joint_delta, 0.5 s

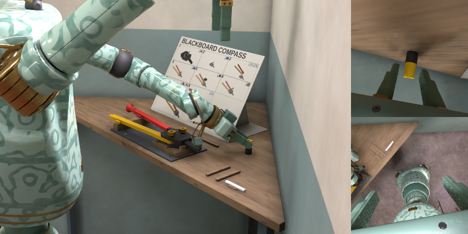R joints 140 17 -105 76 -94 123 -161, 472 -86 444, 0 0 -100, -10 -100 0, 110. L joints 65 40 -83 89 29 -59 -90, 645 224 42, 79 0 -61, 2 100 2, 36. Torso joints 329. Base. Camera 169 -1223 662, 17 93 -34, 98 -17 0

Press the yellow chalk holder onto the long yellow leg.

L486479495451469538499500 B500500500
